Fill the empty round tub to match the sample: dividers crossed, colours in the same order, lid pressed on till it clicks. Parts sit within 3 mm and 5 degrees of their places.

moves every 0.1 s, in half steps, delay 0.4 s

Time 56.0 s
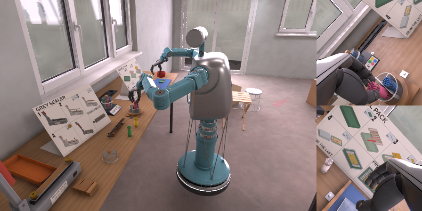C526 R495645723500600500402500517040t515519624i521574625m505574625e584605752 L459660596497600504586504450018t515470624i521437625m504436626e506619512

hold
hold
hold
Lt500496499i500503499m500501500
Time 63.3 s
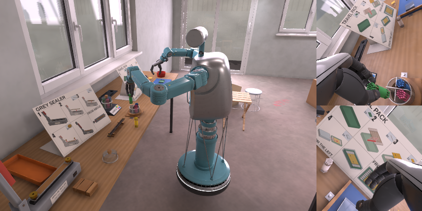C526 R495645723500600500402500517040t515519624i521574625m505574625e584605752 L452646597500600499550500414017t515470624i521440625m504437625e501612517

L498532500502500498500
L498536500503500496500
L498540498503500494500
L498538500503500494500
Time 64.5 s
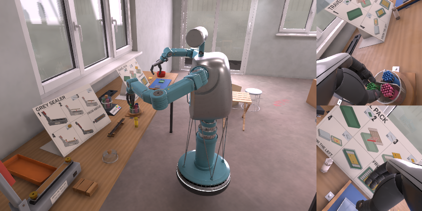C526 R495645723500600500402500517040t515519624i521574625m505574625e584605752 L451665598504600502550500414017t515470624i521440625m504437625e502620517

Lt500501500i500499500m500499500
Lt500502500i500498500m500498500
Li500497500m500497500
Lt500501500
Li500498500
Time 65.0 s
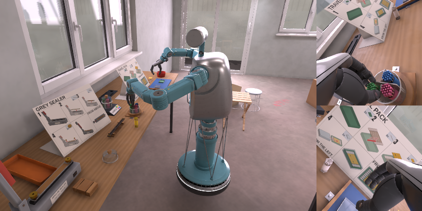C526 R495645723500600500402500517040t515519624i521574625m505574625e584605752 L451665598504600502550500414018t516471624i521440626m504437626e502620517

Lt500502500i500498500
L500492498i500498500
L500476498i500498500
L502458490t500506500i500492500m500495500
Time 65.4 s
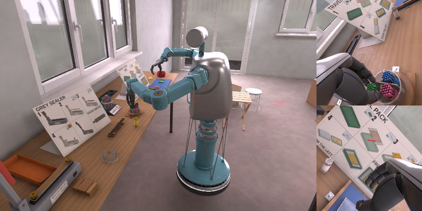C526 R495645723500600500402500517040t515519624i521574625m505574625e584605752 L451665598504600502550500414021t516472624i521438625m504434626e502620517

L507452471t500505500i500492500m500494500e512472477
L510464445
L514486419498500502500
L517502403
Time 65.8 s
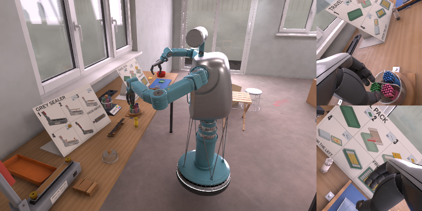C526 R495645723500600500402500517040t515519624i521574625m505574625e584605752 L452661597504600502550500414024t515474624i521436625m504433626e502618516

L517504399500500502500
L519504400500500502500
L519504400498500502500
L519506404
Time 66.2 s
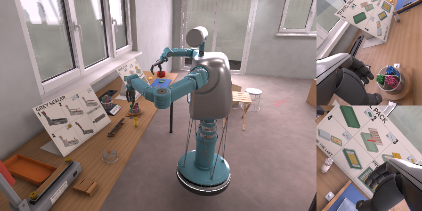C526 R495645723500600500402500517040t515519624i521574625m505574625e584605752 L453656587503600502550500414035t515478624i521428625m504428626e508615509

L516506409498500502500
L514504423
L511502443
L505502466
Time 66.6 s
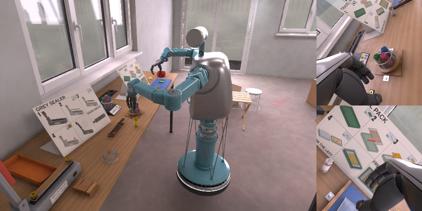C526 R495645723500600500402500517040t515519624i521574625m505574625e584605752 L458657562501600501550500414035t515478624i521428625m504428626e525610495

L502502486
hold
hold
hold
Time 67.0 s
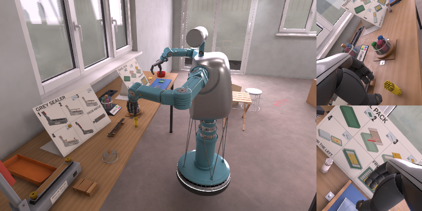C526 R495645723500600500402500517040t515519624i521574625m505574625e584605752 L460657548500600500550500414035t515478624i521428625m504428626e532606491

L507510517t500499500m500501499
L517520531500500502500t500495499i500503499m500503499
L519532533t500498500i500502500m500503500
L516538527t500499500i500501500m501500500
L508540515t500496500i500502500m500501500
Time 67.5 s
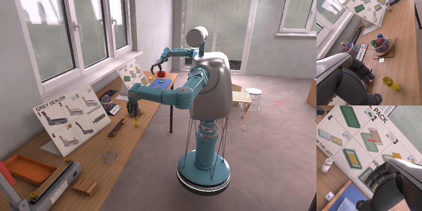C526 R495645723500600500402500517040t515519624i521574625m505574625e584605752 L460658547501600500551500414035t515478624i521428625m504428626e532606491

L503534507t500498500i500503500m500505500
L500520502t500497500i500504500m500504500
Lt500498500m500505500
Li500504500m500505500
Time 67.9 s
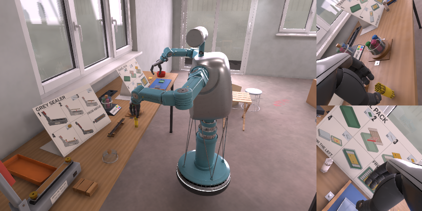C526 R495645723500600500402500517040t515519624i521574625m505574625e584605752 L464665553500600500550500414031t515476624i521430625m504430625e532608491

Lt500498500i500504500
Lt499497500m500505500
Lt499502500i500504500m500499500
Li500504500
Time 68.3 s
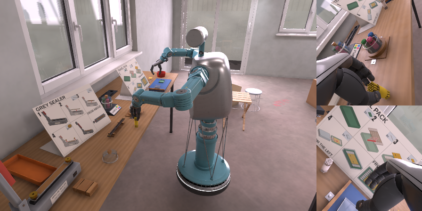C526 R495645723500600500402500517040t515519624i521574625m505574625e584605752 L464668554500600500551500414023t516472624i521434625m504435625e532608491

Lt500498500i500499500m500502499
L500496498t501492499i500500499m500504499
L500476498t501493499
L500450500i500502499
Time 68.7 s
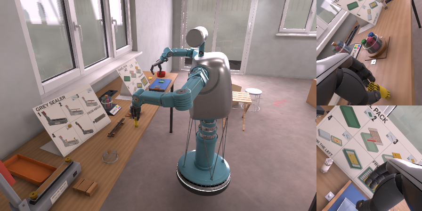C526 R495645723500600500402500517040t515519624i521574625m505574625e584605752 L464668554500600500550500414021t515474624i521438625m504437626e532608491

L502422502t500495499i500503499
L499404506t500494499i500504500m501504499
L493406529
L485422558t500492498i499504499e450504523
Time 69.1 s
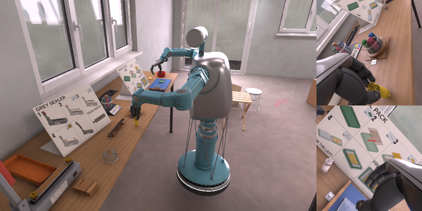C526 R495645723500600500402500517040t515519624i521574625m505574625e584605752 L464665554500600500550500414019t516472624i521437625m504438625e532607491

L477454585
L474484603
L473500609i500504499
L473502609t500492498m500504498
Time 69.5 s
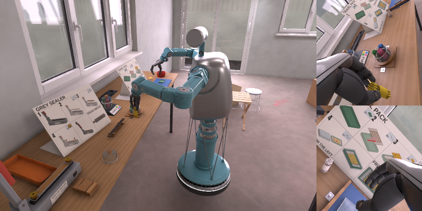C526 R495645723500600500402500517040t515519624i521574625m505574625e584605752 L463646558500600500551500414018t516472624i521438625m504438626e528606493

L473504607t500491498
L477504600i500505498
L482502578
L486502554
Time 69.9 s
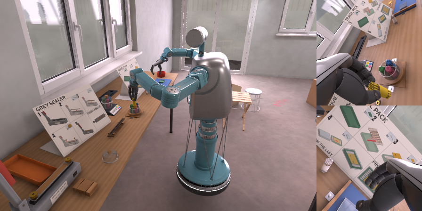C526 R495645723500600500402500517040t515519624i521574625m505574625e583605752 L458642579500600500550500414018t516471624i521438625m504438626e510610506

L492502527t500492498i500503499
Lt500494499i500502500m500503499
hold
hold
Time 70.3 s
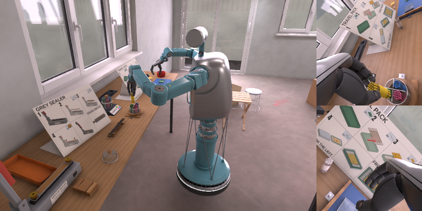C526 R495645723500600500402500517040t515519624i521574625m505574625e583605752 L454643599500600500550500414018t515471624i521438625m504438625e500612518

hold
L502508514500498500500
L504516525500498502500
L503524523
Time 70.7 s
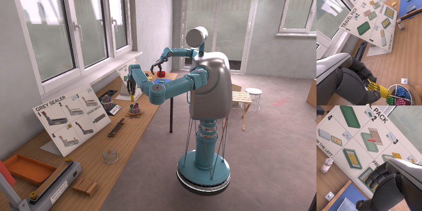C526 R495645723500600500402500517040t515519624i521574625m505574625e584605752 L453643601500600500551500414018t515472624i521438625m504438625e499613519

L500528512
L501530504
L500528500
L500530500498500500500
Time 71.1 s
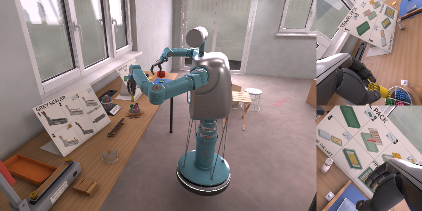C526 R495645723500600500402500517040t515519624i521574625m505574625e584605752 L453645604499600500551500414018t515472624i521438625m504438625e498614521

L500532500496500497500e499504504
L500536502496500497500e497504508
L498538502496500497500
L498540502494500497500
